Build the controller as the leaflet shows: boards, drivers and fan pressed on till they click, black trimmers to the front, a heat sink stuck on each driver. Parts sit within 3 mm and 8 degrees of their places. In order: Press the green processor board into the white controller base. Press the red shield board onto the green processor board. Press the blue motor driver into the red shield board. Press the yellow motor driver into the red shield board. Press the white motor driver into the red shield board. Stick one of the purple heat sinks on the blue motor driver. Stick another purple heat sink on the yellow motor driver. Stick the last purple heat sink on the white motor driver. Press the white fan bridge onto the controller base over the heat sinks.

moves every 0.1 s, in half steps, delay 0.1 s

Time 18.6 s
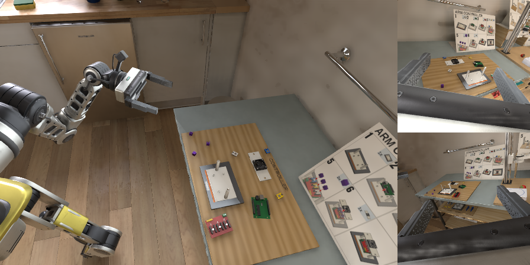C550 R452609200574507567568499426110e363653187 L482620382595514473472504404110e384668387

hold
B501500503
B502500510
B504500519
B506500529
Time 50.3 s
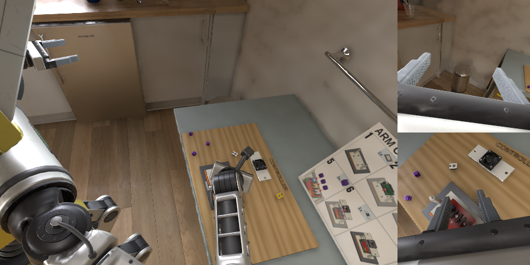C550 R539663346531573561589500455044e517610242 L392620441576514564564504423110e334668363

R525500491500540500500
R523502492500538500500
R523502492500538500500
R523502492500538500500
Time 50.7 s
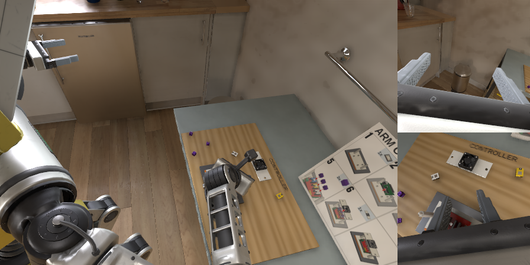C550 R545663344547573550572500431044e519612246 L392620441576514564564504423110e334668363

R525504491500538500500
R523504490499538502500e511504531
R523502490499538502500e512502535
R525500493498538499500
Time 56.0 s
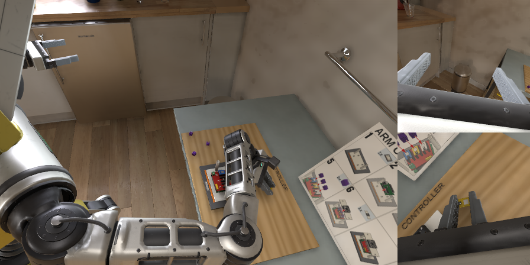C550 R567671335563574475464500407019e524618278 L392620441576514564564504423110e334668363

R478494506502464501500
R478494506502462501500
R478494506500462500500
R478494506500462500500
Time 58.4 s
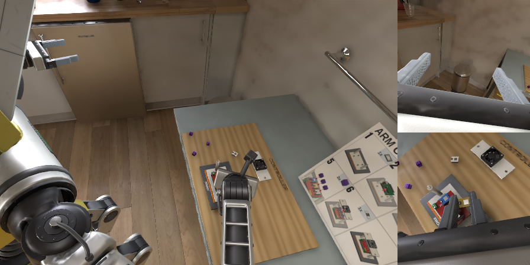C550 R537663343514574566598500480019e515608237 L392620441576514564564504423110e334668363

R475496507500462500500
R475496507500462500500
R476502505500460500500
R478506506500462500500
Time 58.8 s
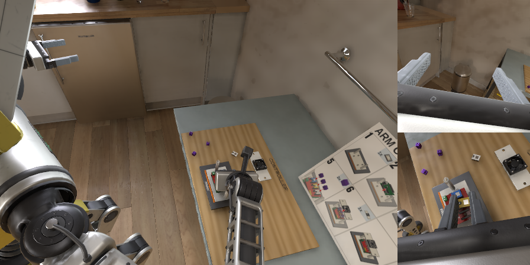C550 R532662344494574567600500509019e516608239 L392620441576514564564504423110e334668363

R485518505498474499500
R493526501498484499500
R498520499500492500500
hold
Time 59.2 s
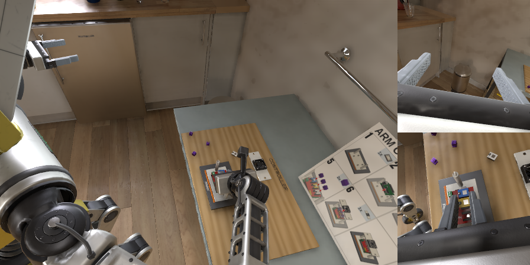C550 R530666345485574565597500523019e517609242 L392620441576514564564504423110e334668363

hold
hold
R498502499
R498504499
R500508500
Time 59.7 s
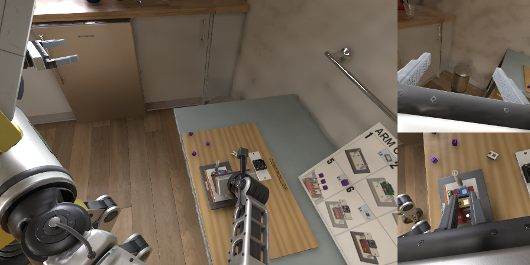C550 R530667345485574565597500523019e517609242 L392620441576514564564504423110e334668363

R500510500
R500510500
R500510500
R500508500
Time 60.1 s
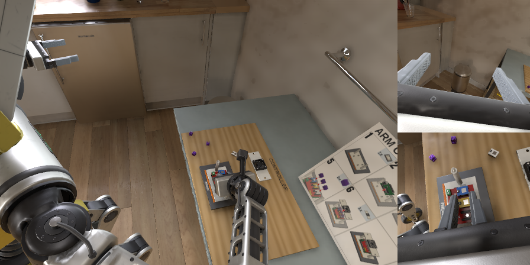C550 R530669345485574565597500523019e517610242 L392620441576514564564504423110e334668363

R500508500
R500506500500500500500
hold
hold
R500504500
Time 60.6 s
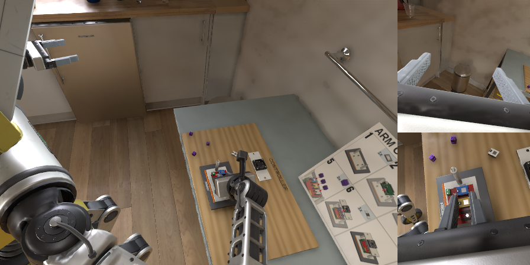C550 R530669345485574566597500523019e517610242 L392620441576514564564504423110e334668363

R500500500500500500515
R500500500500500500505
R499496502
R501480503498506499500
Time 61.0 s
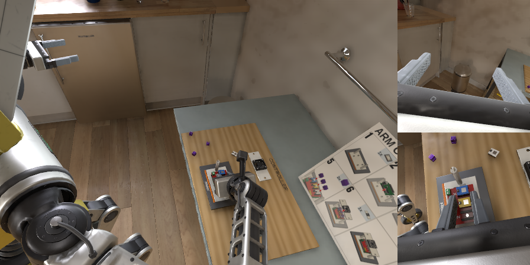C550 R530669345485574566597500523024e517610242 L392620441576514564564504423110e334668363

R505466509498514499500
R513470527496524498500
R522482546494532500500
R526492554496536500500
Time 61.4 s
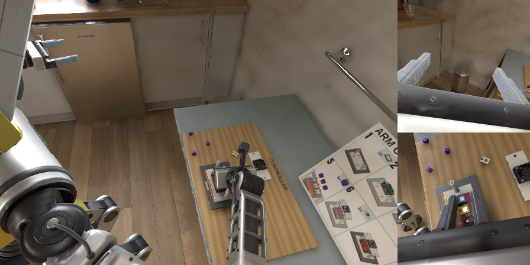C550 R533663351496576565600500506024e519608246 L392620441576514564564504423110e334668363

R527498554496536500500
R527500554496536500500e521494560
R529502555496538500520
R527504554496538500500
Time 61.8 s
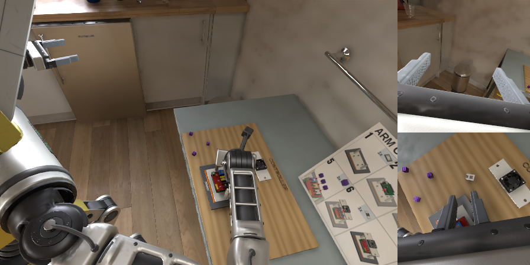C550 R539663363514578561598500479039e523608259 L392620441576514564564504423110e334668363

R526510554495538502500
R524516551495538502500
R523524544495534502500
R515530528497524501500
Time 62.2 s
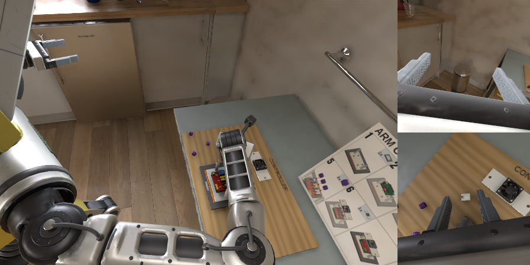C550 R544666374528581552588500453044e525610275 L392620441576514564564504423110e334668363

R506530511499514502500
R501518503500508500500
hold
hold
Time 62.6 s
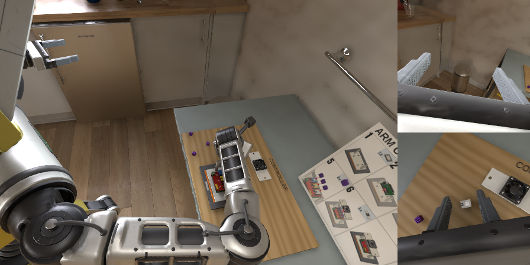C550 R545671376532581549584500446044e525612278 L392620441576514564564504423110e334668363

hold
R499526497
R498548499499498502500e498516506
R498540499e499510508
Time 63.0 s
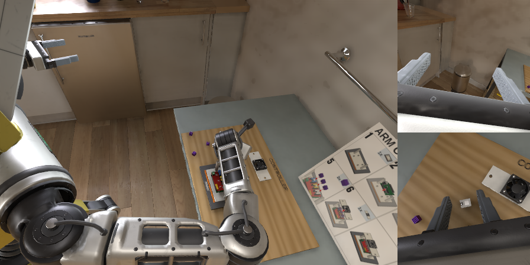C550 R545676375531581549585500447044e525614278 L392620441576514564564504423110e334668363

R500516500
R500504500
hold
R500500500500500500460
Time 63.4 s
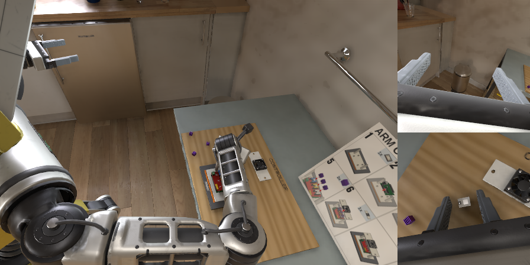C550 R545678375531581549585500447044e525614279 L392620441576514564564504423110e334668363

R500500500500500500460
R500500500500500500473
hold
R500496500
R500478500500494500500
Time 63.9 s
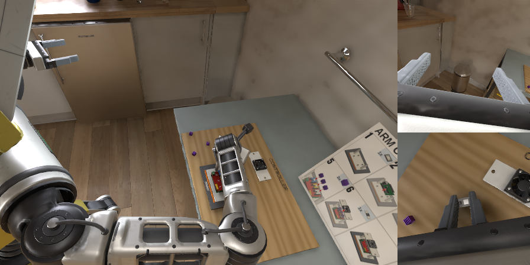C550 R545678375531581549585500447019e525614279 L392620441576514564564504423110e334668363

R498458495500484500500
R492446482500474500500
R489444469500468500500
R482452454500464500500
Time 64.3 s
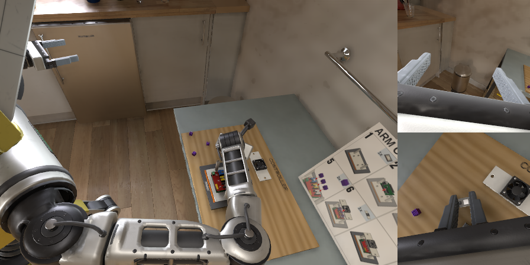C550 R544669373523581553592500460019e525609271 L392620441576514564564504423110e334668363

R477466441500464500500
R475482434500464500500
R474492431499462502500
R472496430499462502500
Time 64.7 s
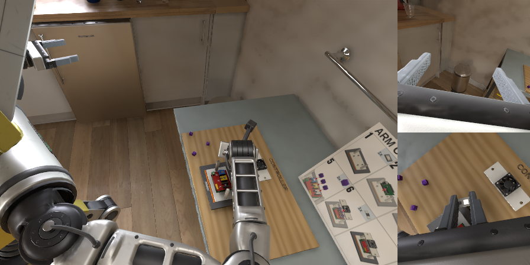C550 R539662360508581558599500486019e523607255 L392620441576514564564504423110e334668363

R473496428500464500500
R473502428500464500500
R475508436499464502500
R483522456499474502500
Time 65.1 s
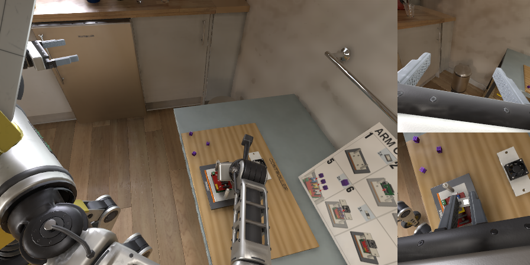C550 R533662344492581558599500514019e517607242 L392620441576514564564504423110e334668363

R493532480500486500500
R499524493
hold
hold
